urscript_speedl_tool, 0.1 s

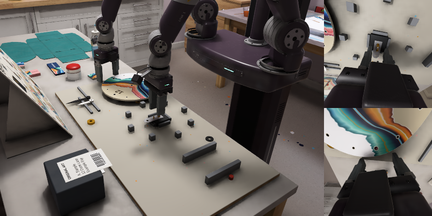R -218 526 1133, -1 100 0, -62 -1 -78, 80. L -2 495 822, -1 100 0, 56 1 -83, 34. Base. Camera 562, 1 51 86, 100 -3 0

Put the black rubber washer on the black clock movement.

speedl(in_tool([0.000, 0.000, 0.000, 0.00, 0.00, 0.00]), a=5) # right
rq_move(38) # right
speedl(in_tool([0.062, 0.109, -0.049, 0.00, -0.01, -0.26]), a=5) # left
rq_move(144) # left
set_base([0.000, 0.000, 0.00])
